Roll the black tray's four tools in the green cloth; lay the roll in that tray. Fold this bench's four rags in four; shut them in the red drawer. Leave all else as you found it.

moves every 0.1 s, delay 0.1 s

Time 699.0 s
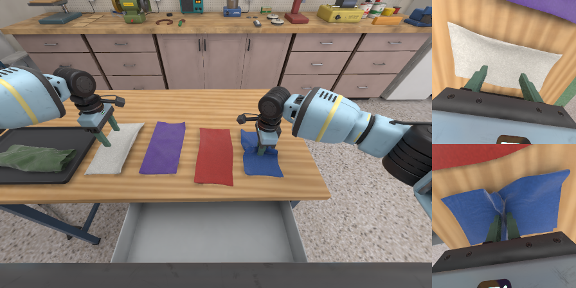C548 R541623347500600500500500600013e597560294 L405611356500600500500500400069e383545283 E500549

hold
hold
R500501500500500500493
R500501500500500500493
R500501500500500500494
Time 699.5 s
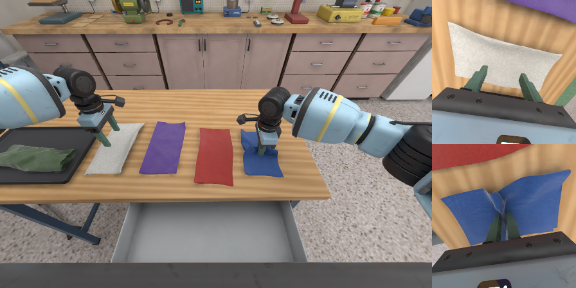C548 R541623347500600500500500600006e598560294 L405611356500600500500500400069e383545283 E500549

R500501500500500500495
hold
hold
hold
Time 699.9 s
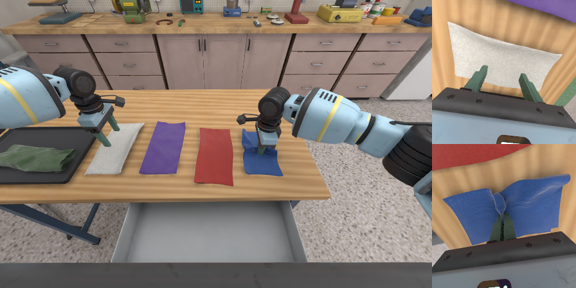C548 R541623347499600500500500600003e598560294 L405611356500600500500500400069e383545283 E500549

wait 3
R500495500
R500489500499500500500
R500482500
R500479500
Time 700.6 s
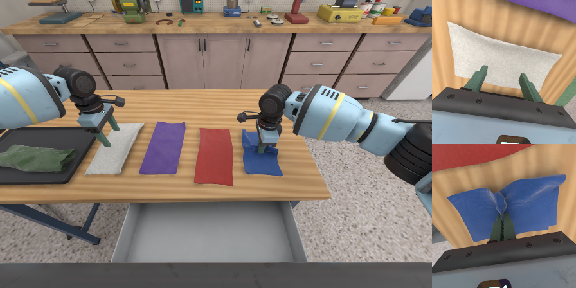C548 R541619346500600500500500600003e598559294 L405611356500600500500500400069e383545283 E500549

R500477500
R500478499
R500477498500501500500
R500476497500503500500
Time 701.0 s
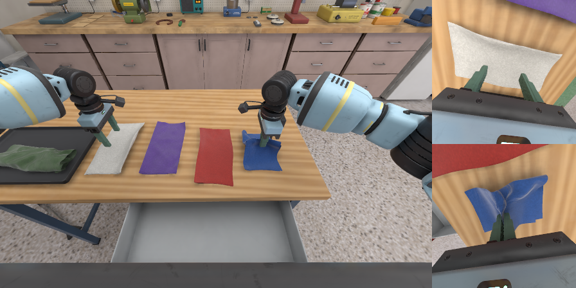C548 R541609346500600500501500600003e599555295 L405611356500600500500500400069e383545283 E500549

R500475495499505500500
R500475493499506500500e504486500
R500476492500506500500
R500478492500506500500
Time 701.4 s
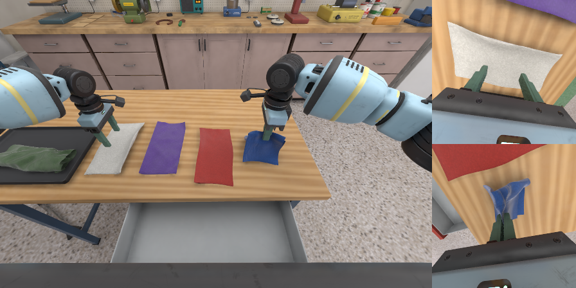C548 R541598343500600500509500600003e601549294 L405611356500600500500500400069e383545283 E500549

R500483494500505500500
R500487496500504500500
R500494497
R500498499500501500500
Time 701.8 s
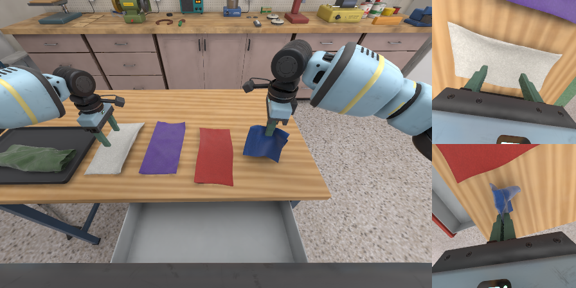C548 R541592341500600500515500599003e602547294 L405611356500600500500500400069e383545283 E500549

hold
hold
hold
hold
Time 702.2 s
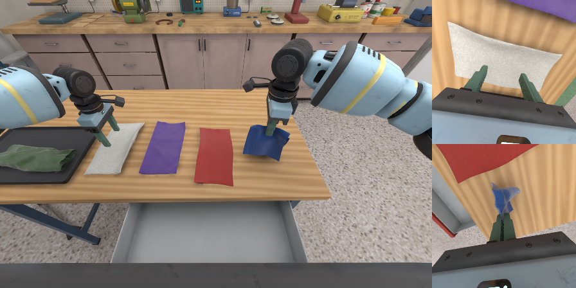C548 R541592341500600500515500599003e602547294 L405611356500600500500500400069e383545283 E500549

hold
hold
hold
hold
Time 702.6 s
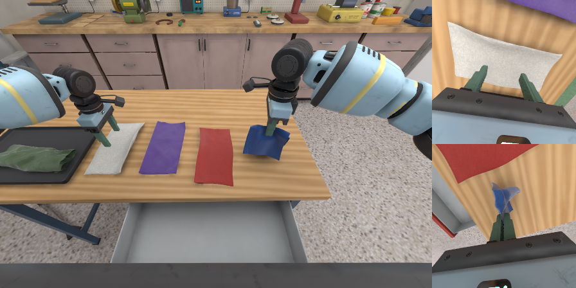C548 R541592341500600500515500599003e602547294 L405611356500600500500500400069e383545283 E500549

hold
hold
hold
hold
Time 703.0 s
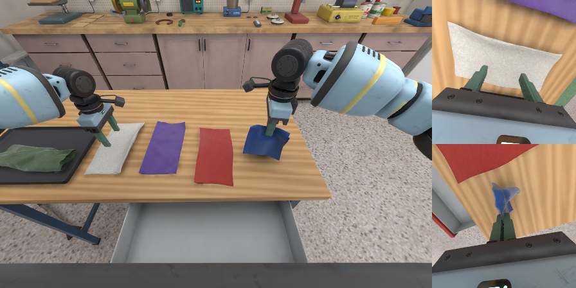C548 R541593341500600500515500599003e602547294 L405611356500600500500500400069e383545283 E500549

hold
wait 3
R500499496500503500500
R500499491500506500500
R500498487500507500500
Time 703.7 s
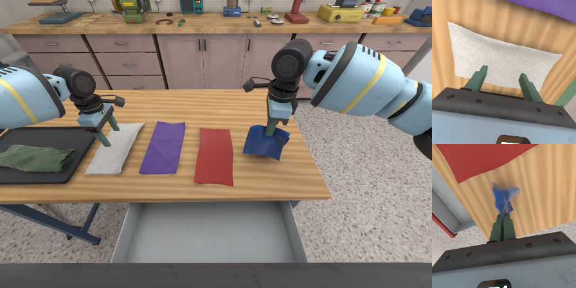C548 R541592340500600500518500598003e603547293 L405611356500600500500500400069e383545283 E500549

R500498484500509500500
R501498481500511499500
R502498480499512499500
R501498478499513500500
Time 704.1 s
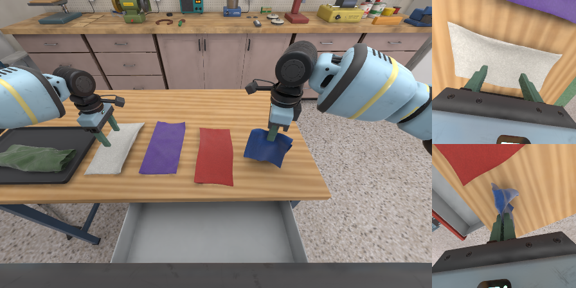C548 R541592333500600500532500595003e606547291 L405611356500600500500500400069e383545283 E500549

R501498477500514500500e511497493
R501498475500515500500
R502497475500516500500
R502499475500516500500
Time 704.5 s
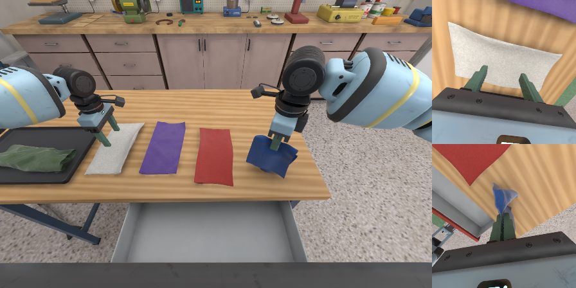C548 R542591322500600500551500586003e611547288 L405611356500600500500500400069e383545283 E500549

R501499476500516500500
R501499476500516500500
R502498477500516500500
R502499479499515500500
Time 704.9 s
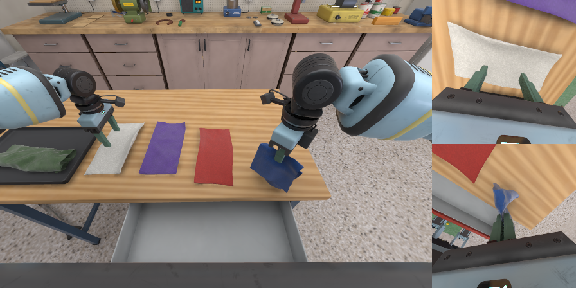C548 R543590312500600500570500571003e615547286 L405611356500600500500500400069e383545283 E500549

R502500480499515500500
R501501480500516500500
R501502480500517500500e507498495
R502504479500518500500e507498494
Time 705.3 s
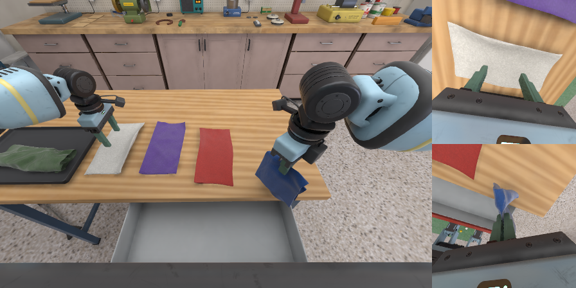C548 R543591302500600500586500550003e618547283 L405611356500600500500500400069e383545283 E500549

R502506479500518500500
R502507479500519500500
R502509480500519500500
R502509481500518500500
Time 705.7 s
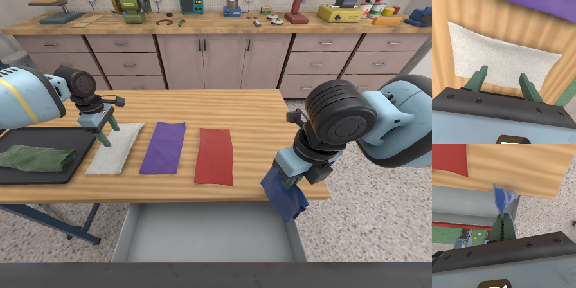C548 R544593294500600500596500528003e620548281 L405612356500600500500500400069e383545283 E500549

R503510483500516500500
R503512485500514500500
R503512487500511500500
R504513489500508500500
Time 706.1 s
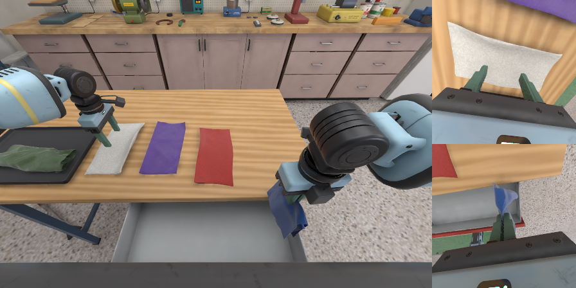C548 R546599286500600500600500504003e622551279 L405612356500600500500500400069e383545283 E500549

R505514492500505500500
R507518495
R508522496
R510527497
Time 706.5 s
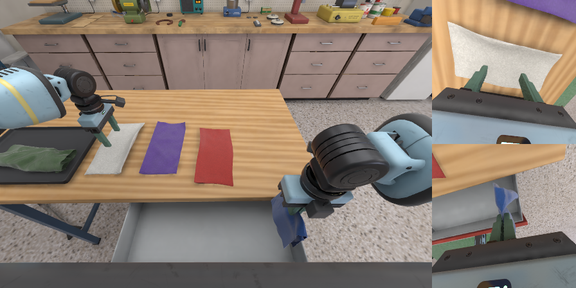C548 R548606283500600499600500499003e625555275 L405612356500600500500500400069e383545283 E500549

R512530497e510510486
R513531498
R511529498
R509524499
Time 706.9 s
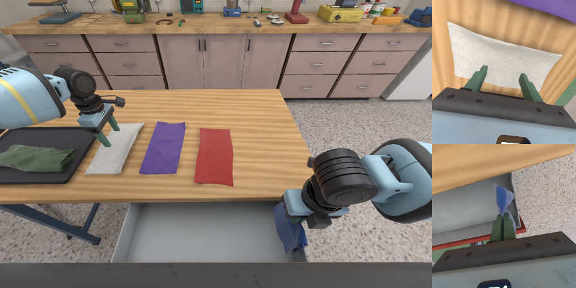C548 R553617282500600499600500499003e629560269 L405611356500600500500500400069e383545283 E500549

R507518499
R504510499
hold
hold
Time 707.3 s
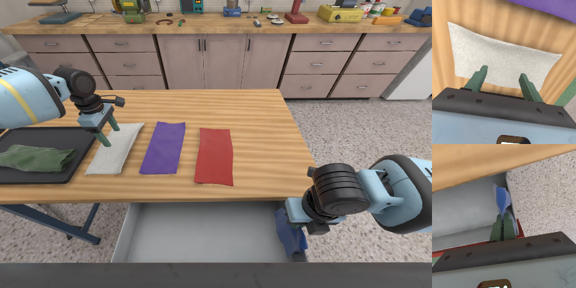C548 R555624282499600499600501499003e631562266 L405611356500600500500500400069e383545283 E500549

hold
hold
hold
hold
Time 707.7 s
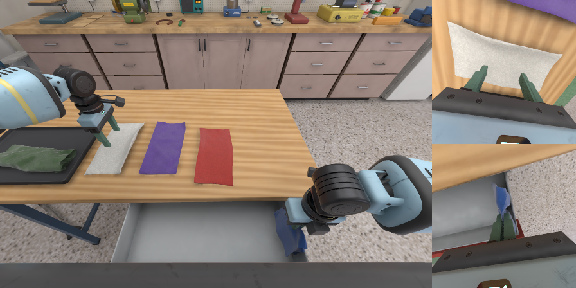C548 R555624282499600499600501499003e631561266 L405611356500600500500500400069e383545283 E500549

hold
R501503499
R502506499501500499500
R502508498
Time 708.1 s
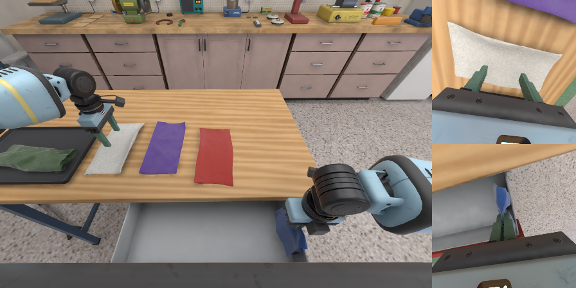C548 R555625281500600500600500499003e631562266 L405611356500600500500500400069e383545283 E500549

R501509498
R498510499500500497500
R495509500500500495500
R491509500500500493500
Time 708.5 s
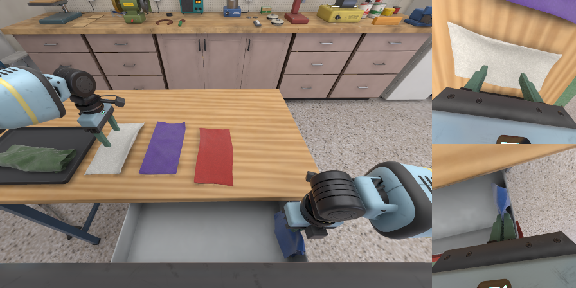C548 R555629281503600500600497500003e628565269 L405611356500600500500500400069e383545283 E500549

R489510500500500493500
R487510500500500493500
R487510500500501493500e475509521
R486510500500501493500
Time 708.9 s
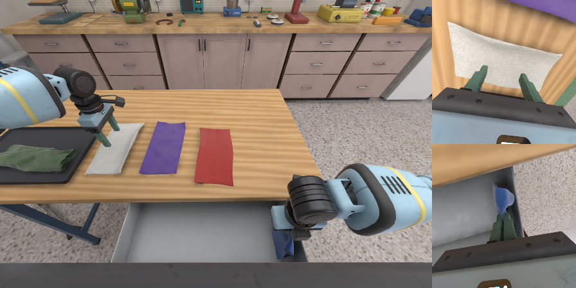C548 R550633281513599500599487500003e618570277 L405611356500600500500500400069e383545283 E500549

R485510500500500493500
R484511500500499493500
R484511500500500493500
R485511500500500493500
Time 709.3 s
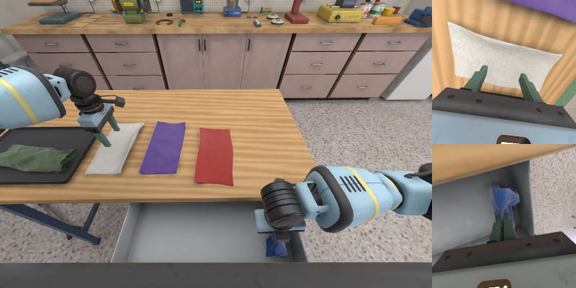C548 R544637281524597500597476500003e606575285 L405611356500600500500500400069e383545283 E500549

R484511500500500492500e468505516
R484510500500500493500e466497518
R485509500500500493500e467494517
R486510500500500493500e467494515
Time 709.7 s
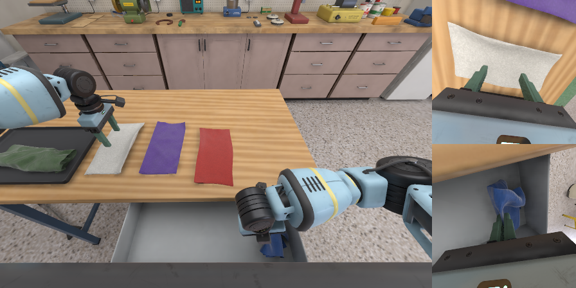C548 R537643281536593500593464500003e592575291 L405611356500600500500500400069e383545283 E500549

R487510500500500493500e467493514
R488509500500500493500e468494511
R488507500500500494500e472498507
R490505500500500495500e478500504
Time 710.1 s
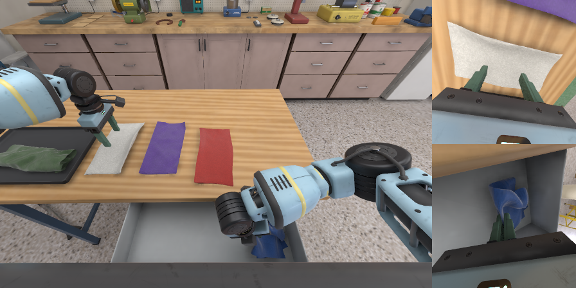C548 R531647281545589500589455499003e578573296 L405611356500600500500500400069e383545283 E500549

R494504500500500497500e484499503
R497502500500500498500e491498502
R499501500e497499501
hold
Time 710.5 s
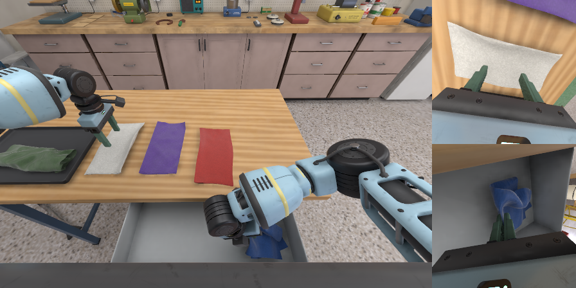C548 R530648281548587500587452499003e574573297 L405611356500600500500500400069e383545283 E500549

hold
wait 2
R499501500
R497503500
R496504500
